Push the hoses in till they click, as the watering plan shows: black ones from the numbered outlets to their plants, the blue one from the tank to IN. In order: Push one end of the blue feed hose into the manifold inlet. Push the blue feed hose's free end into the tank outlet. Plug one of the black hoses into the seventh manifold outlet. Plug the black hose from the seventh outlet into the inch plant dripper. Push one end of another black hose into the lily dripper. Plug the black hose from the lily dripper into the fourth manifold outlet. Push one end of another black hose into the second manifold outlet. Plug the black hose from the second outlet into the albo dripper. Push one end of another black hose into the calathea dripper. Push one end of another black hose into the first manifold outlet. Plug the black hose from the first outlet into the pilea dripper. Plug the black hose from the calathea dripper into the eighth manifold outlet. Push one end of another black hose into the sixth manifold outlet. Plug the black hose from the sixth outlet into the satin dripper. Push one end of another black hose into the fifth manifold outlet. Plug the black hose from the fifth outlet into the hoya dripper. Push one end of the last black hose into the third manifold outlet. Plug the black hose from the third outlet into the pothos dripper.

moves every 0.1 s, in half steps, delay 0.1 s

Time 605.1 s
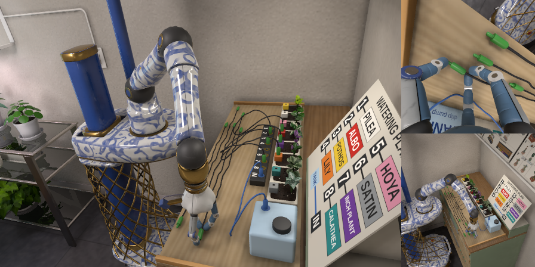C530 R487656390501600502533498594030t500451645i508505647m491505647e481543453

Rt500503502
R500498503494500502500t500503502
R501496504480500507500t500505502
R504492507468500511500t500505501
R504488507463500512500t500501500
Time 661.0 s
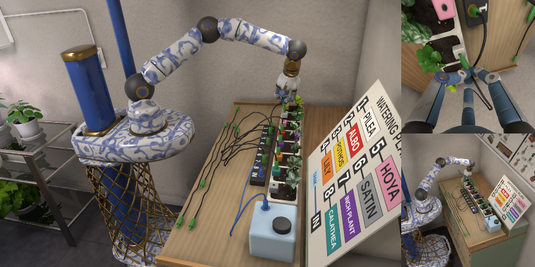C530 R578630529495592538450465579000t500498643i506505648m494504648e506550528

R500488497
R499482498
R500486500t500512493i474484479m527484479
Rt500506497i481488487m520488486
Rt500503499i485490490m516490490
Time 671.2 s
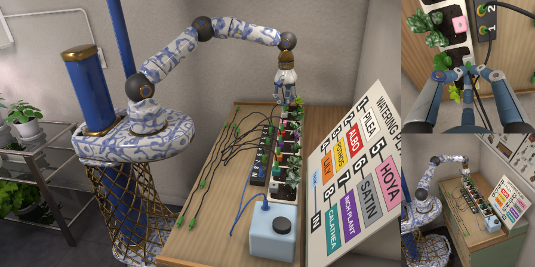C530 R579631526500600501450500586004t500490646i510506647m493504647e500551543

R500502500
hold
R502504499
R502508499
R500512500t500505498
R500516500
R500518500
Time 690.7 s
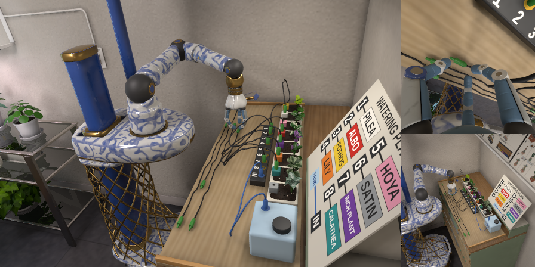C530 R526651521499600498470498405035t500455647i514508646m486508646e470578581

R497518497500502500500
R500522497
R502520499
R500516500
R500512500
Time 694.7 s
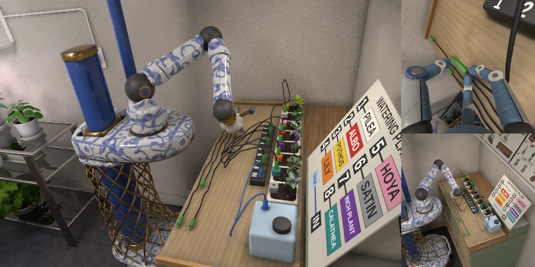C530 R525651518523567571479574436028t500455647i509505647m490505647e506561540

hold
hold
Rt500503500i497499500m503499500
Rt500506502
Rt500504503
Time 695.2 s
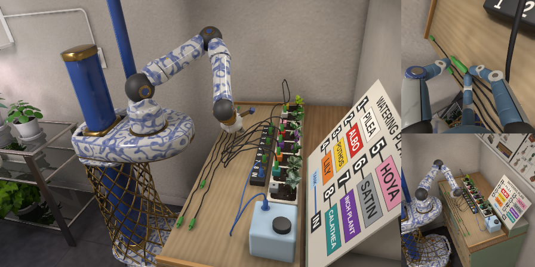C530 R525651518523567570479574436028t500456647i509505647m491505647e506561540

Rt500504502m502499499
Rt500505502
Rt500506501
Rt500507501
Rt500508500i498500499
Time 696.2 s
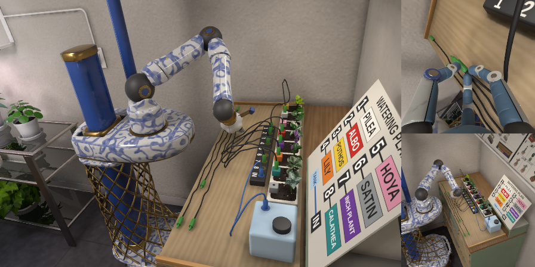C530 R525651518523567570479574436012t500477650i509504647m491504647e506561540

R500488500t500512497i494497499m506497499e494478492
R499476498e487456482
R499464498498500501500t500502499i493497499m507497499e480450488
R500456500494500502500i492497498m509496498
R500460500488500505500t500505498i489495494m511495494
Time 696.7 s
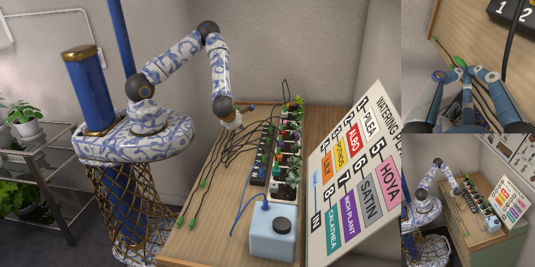C530 R525647518523568570479574436002t500490647i508503649m491503649e504554538

R500470497481500505500t500513494i481491487m519491487
R499474496477500506500t500518491i474488481m525488481
R499474496474500509500t500513493i478490485m522490485
R500476497474500509500t500513493i478490484m523490484
R500480497477500506500t500514492i477489483m524489483e459496547
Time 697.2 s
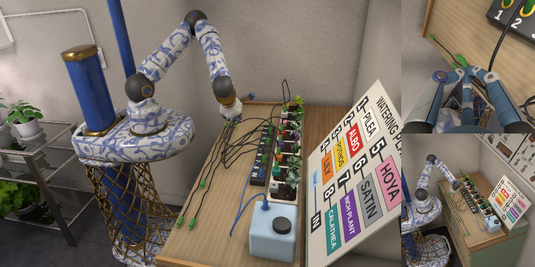C530 R525639516519580557475560424000t500493645i506501648m493501648e492545547

R500482497480500507500i476488482m525488482
R500484497482500507500t500515491i475487481m525488481
R502490499488500505500i474487480m526487480
Rt500516490i474486479m527486479
Rt500517490i473486478m528486478
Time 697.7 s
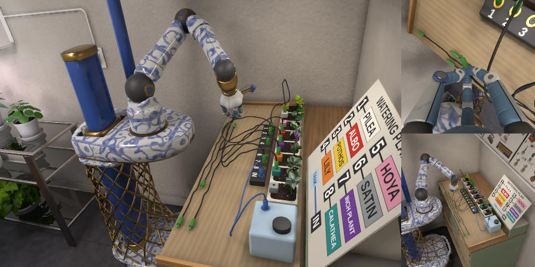C530 R525635515513590542472544415000t500494645i506502648m493502648e484544556

R499500498t500518489i472485477m529485476
Ri471485476
R502500509503500497500
R508500525512498495500
R509512536518498493500
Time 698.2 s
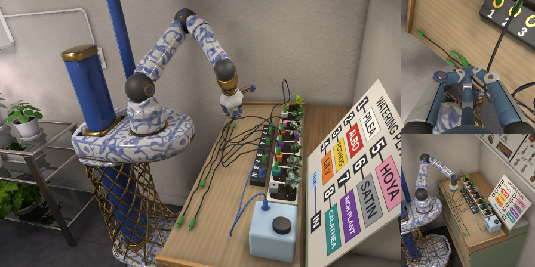C530 R525635516514589543472545415000t500494645i506502648m494502648e484544556

R513532541520500493500e521512491
R507552530516500494500e535530492
R499568506509500498500e546544490
R494568484e550546485
R492556478e541540484
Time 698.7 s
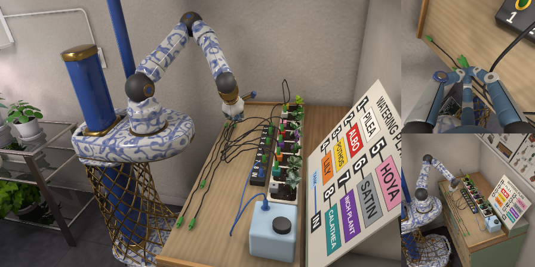C530 R527645524517582555475557422000t500494645i506502648m494502648e490549554

R493534482e525526489
hold
hold
R500500500
hold
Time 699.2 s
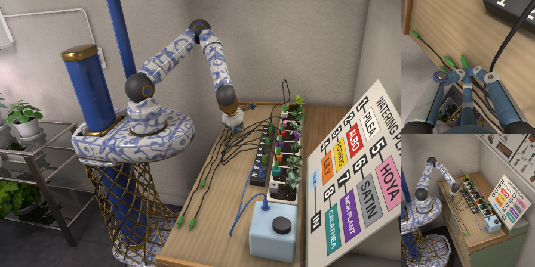C530 R526653521518582555475558422000t500494645i506502648m494502648e496555551

Rt500493498i505504500m495504500
hold
Rt500492499i505504500m495505500
Rt500487503i505504500m495505500
Rt500485504i506504500m495504500
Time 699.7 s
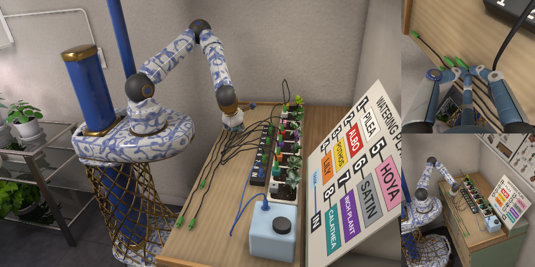C530 R526653521518582555475558422008t500487643i510506648m489506648e496555551

Rt500485503m494504500
Rt500486501i506504499m494503499
Rt500486500i506503499m494503499
Rt500486500i506503499m494503499
Rt500488500i506504499m494504499
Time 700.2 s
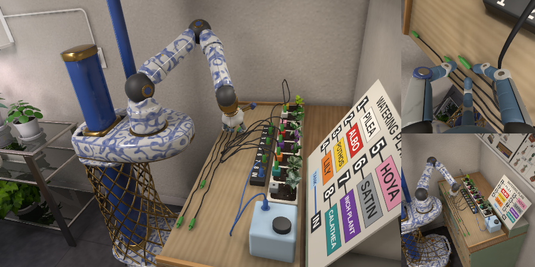C530 R526653521518582555475558422035t500465646i518510647m481511647e496555551

Ri507504500m493504499
Ri508505500m492505500
Ri509505500m491505500
R500498500497500500500i509505500m491505500
R500496500491500502500i509505500m492505500
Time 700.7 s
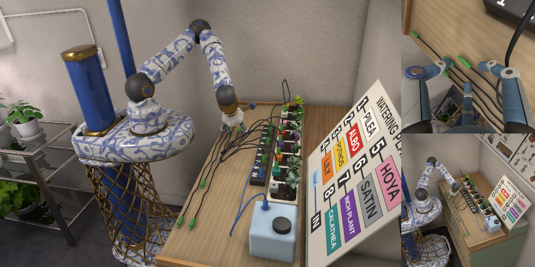C530 R526653521518582555475557422057t500455646i528516646m471517646e496555551

R500492503484500506500m495503500
R501488504475500508500
R504486505471500509500
R504484505468500508500
R504484507466500510500e439512558
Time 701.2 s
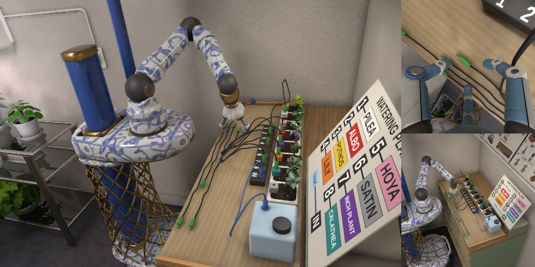C530 R526651521512592538472539412068t500455646i535520646m465520646e488553560

R504484507465500511500e441520557
R504484507466500510500e446524550
R504486505470500507500
R504488505472500507500
R501492504480500507500
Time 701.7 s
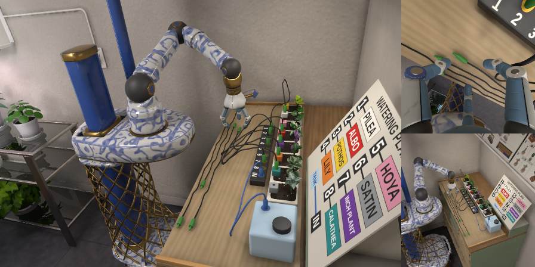C530 R526647521503600509470509405068t500455646i535520646m465520646e473557573

R501494502485500504500
hold
hold
R500500500i494497500m504497500
Ri495497502m505497502
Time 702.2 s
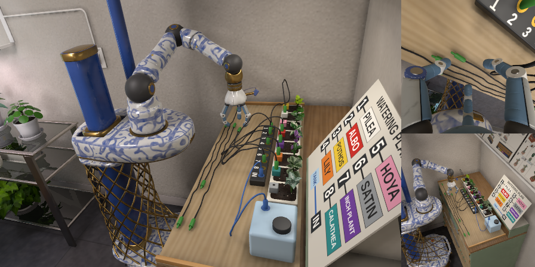C530 R526646522500600500469500405068t500455646i535520646m465520646e469561577

Ri495497502m505497502
Ri495497502m506497502
Ri494496501m507496501
Ri493496500m508496500
Ri492495499m508495499
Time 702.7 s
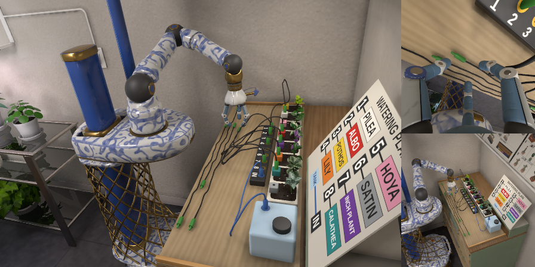C530 R526646522500600500470500405055t500455646i526515648m473516649e469561577

Ri491495499m509495499
Ri492495499m509495499
Ri493496499m508495499
hold
hold
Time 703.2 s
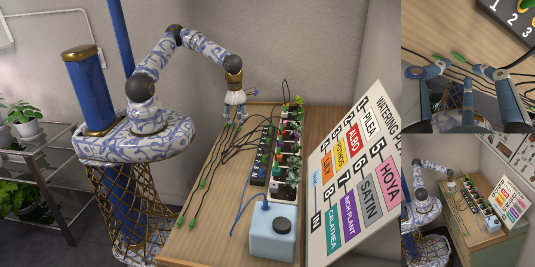C530 R526646522500600500470500405037t500455646i515509647m485509647e469561577

R499506496498500501500
R499512493497500503500
R498510494497500503500
hold
hold
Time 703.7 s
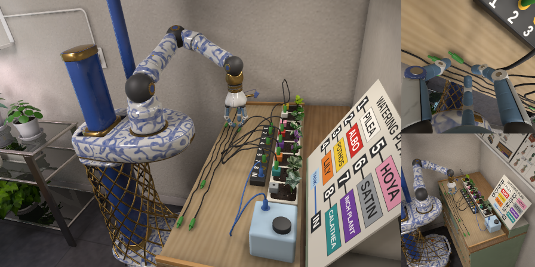C530 R526648521499600498470498405034t500455646i514508647m486507647e470562577

hold
hold
hold
hold
hold
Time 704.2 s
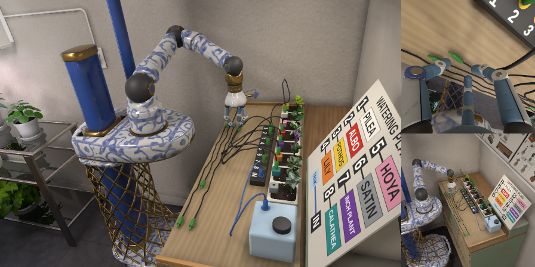C530 R526648521499600498470498405034t500455646i514508647m486507647e470562577

R500508503500508500500
R501518507499518498500
R499524508499520498500
R499524508500520497500
R499522506502514499500e502518506
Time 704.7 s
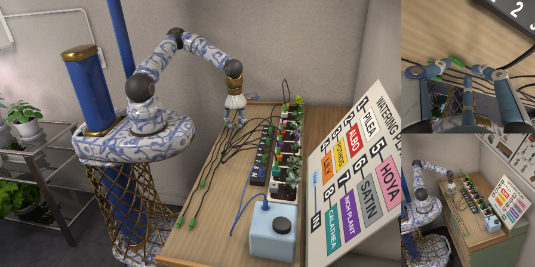C530 R526652522499600498459497409034t500455646i514508647m486507647e470564578

R500522503500508500500
R500518500
R500512500
R499506498
hold
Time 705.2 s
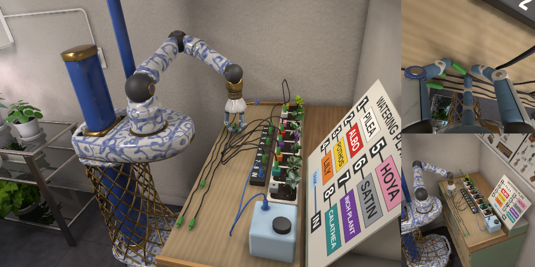C530 R526657523499600498454498411035t500455646i514508647m486507647e470568579

Rt500500501
R500500500
hold
Rt500501500i496498500m505498500
hold
Rt500501499i496498500
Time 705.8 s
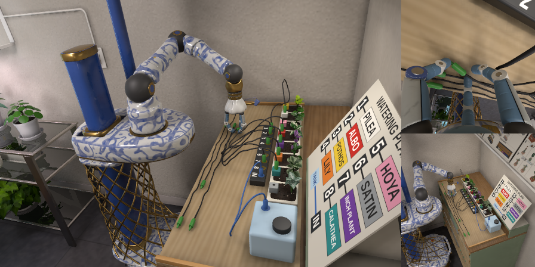C530 R526657523499600498454498411034t500455647i513508647m487507647e470568579

Ri497498500
Rt500500499
Rt500499499
hold
hold
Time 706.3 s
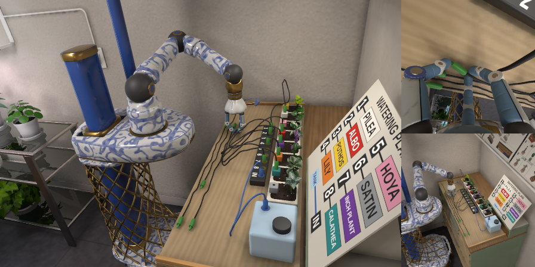C530 R526657523499600498454498411027t500455646i509505647m491506647e470568579

Rt500500501
hold
hold
R499498496515500493500
R496498493528500487500t500501501e528464474
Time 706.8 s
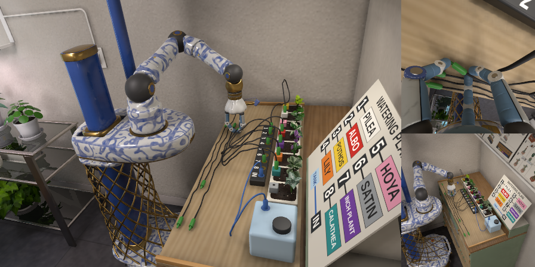C530 R526657523499600498454498411027t500455646i509505647m491506647e470568579

R495494491533500483500e534462466
R494494492533500483500t500501500e541462458
R494494492534500482500t500500499e547464450
R495494491536500483500e553474448
R495494491536500483500t500499500e559482440
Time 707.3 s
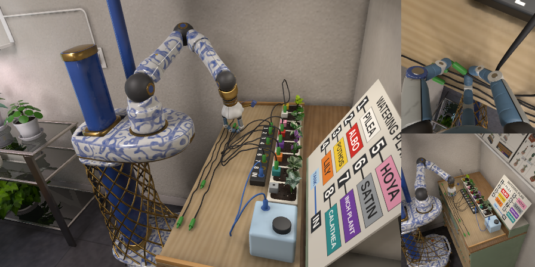C530 R525656522514596526456530415027t500456647i509505647m491506647e480558569

R495494494536500483500e561488436
R495494494536500483500e563496432
R496492493536500483500e563504429
R495492494536498483500e562512425
R495494494533498486500e555516428
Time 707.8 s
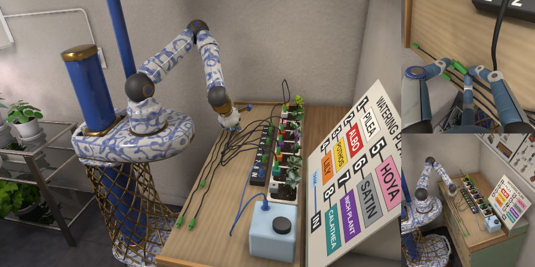C530 R525653521529579554463562430027t500455647i509505647m491506647e496556553

R497496497521500491500e534512453
R499498498
hold
hold
hold
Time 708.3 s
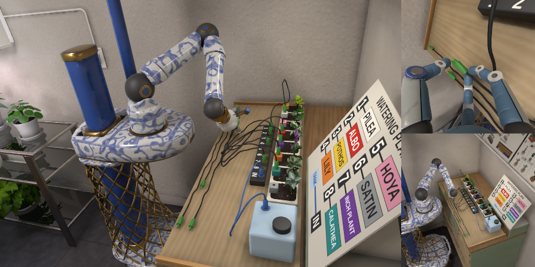C530 R525651520535567566469574441027t500455647i509505647m491506647e503558543

Rt500507500i498499500m502498500
Rt500504503
Rt500504503
Rt500504502
Rt500506502
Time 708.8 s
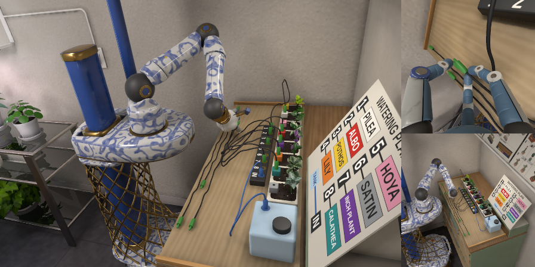C530 R525651520535567566469574441023t500459649i508504647m492505648e503558543

Rt500507501
Rt500508501
Rt500510499
Rt500510499
Rt500510498
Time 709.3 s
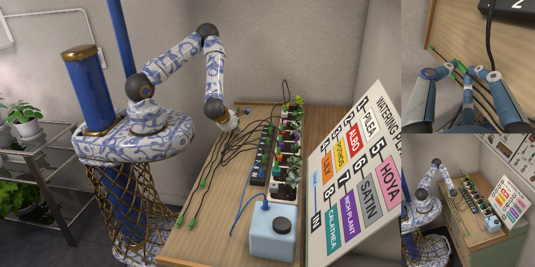C530 R525651520535567566469574441016t500470651i508504647m492504648e503558543

Rt500510498
Rt500510498
Rt500506498i497499499m504498499
R500490500i496498499m503499499
R500476500t500510496i490495495m510494495
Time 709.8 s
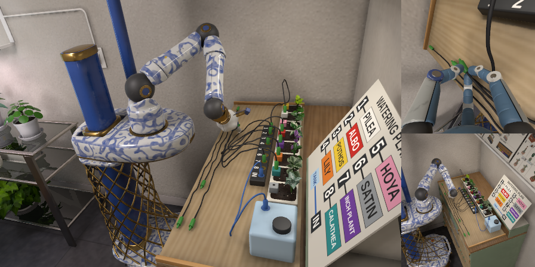C530 R525651520535567566469574441008t500483648i508504648m492505648e503558543

R500464500498500501500t500509496m510494494
R499456498494500502500e469466516
R500460497488500505500
R500470497484500508500t500507497
R500474497479500512500
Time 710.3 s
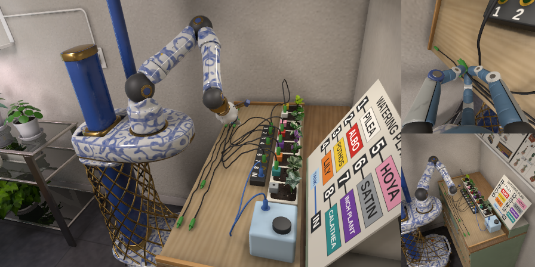C530 R524643520533571562467571437005t500485647i507504648m493504648e497550547

R500474497476500512500
R499476498476500512500
R500478497478502511500
R500482497479500509500e460502539
R499484498484500508500e470508533
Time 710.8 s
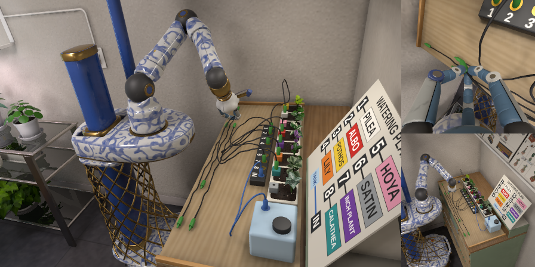C530 R524637519524585546460552425005t500485647i507504648m493505648e483545558

R499490498490500506500e481504521
hold
hold
hold
R496476498
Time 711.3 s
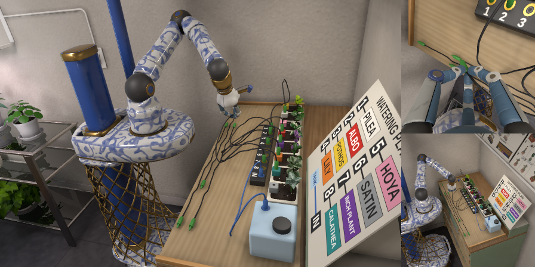C530 R523635518520590539458544421005t500485647i507504648m493505648e479546562

R489450496498502501500
R482426494497502503500e455472506
R478412492495502504500e451472507
R469400487495504507500e448472507
R458400481493506511500e454478507
